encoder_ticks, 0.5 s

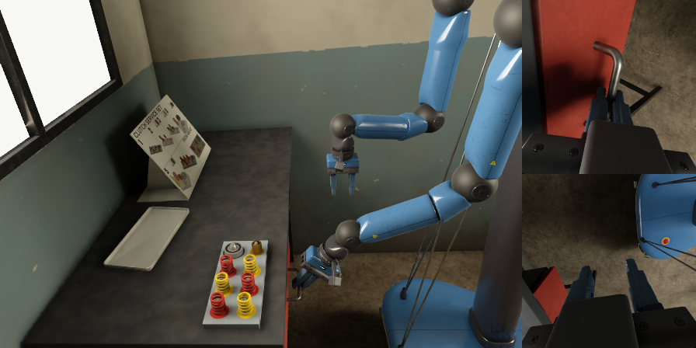R joints -25 0 104 0 -105 115, 402 -65 848, 0 0 -100, -100 -1 0, 46. L joints 0 1 68 0 -30 -89, 550 216 710, 64 0 -77, -77 -1 -64, 10. Torso joints 725. Base. Camera 505 1083 1545, 12 -87 -48, -99 -8 -9
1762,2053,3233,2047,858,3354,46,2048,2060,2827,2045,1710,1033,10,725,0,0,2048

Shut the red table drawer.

1764,2057,3227,2048,858,3353,45,2048,2094,2782,2046,1723,1031,0,725,0,0,2048
